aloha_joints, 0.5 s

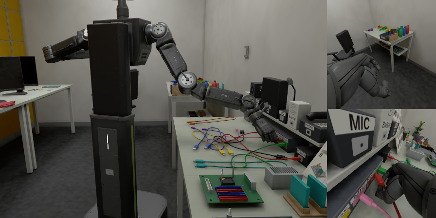R joints -24 28 77 54 -8 -49 99, -67 -776 21, 18 -40 -90, -92 -40 0, 0, tips 15 31 89, 16 47 90, 5 37 57, -8 34 51, -17 34 46. L joints -29 70 21 127 71 -47 43, 423 300 262, 4 -50 -87, -100 -9 0, 20, tips 14 -17 91, 14 -62 91, 5 -36 62, -8 -34 55, -18 -33 50. Torso joints 821. Base. Camera -1170 -661 404, 92 33 -22, 33 -94 -1
[-0.512, 1.227, 0.364, 2.215, 1.239, -0.812, 0.754, 0.25, 0.014, -0.017, 0.091, 0.014, -0.062, 0.091, 0.005, -0.036, 0.062, -0.008, -0.034, 0.055, -0.018, -0.033, 0.050, -0.422, 0.482, 1.343, 0.943, -0.134, -0.851, 1.736, 0.00, 0.015, 0.031, 0.089, 0.016, 0.047, 0.090, 0.005, 0.037, 0.057, -0.008, 0.034, 0.051, -0.017, 0.034, 0.046, 0.821, 0.000, 0.000, 0.000]

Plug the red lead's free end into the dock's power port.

[-0.512, 1.227, 0.364, 2.215, 1.240, -0.812, 0.753, 0.25, 0.014, -0.017, 0.091, 0.014, -0.062, 0.091, 0.005, -0.036, 0.062, -0.008, -0.034, 0.055, -0.018, -0.033, 0.050, -0.401, 0.496, 1.346, 0.924, -0.171, -0.876, 1.778, 0.06, 0.015, 0.026, 0.090, 0.015, 0.052, 0.092, 0.005, 0.036, 0.063, -0.008, 0.033, 0.054, -0.018, 0.032, 0.048, 0.821, 0.000, 0.000, 0.000]
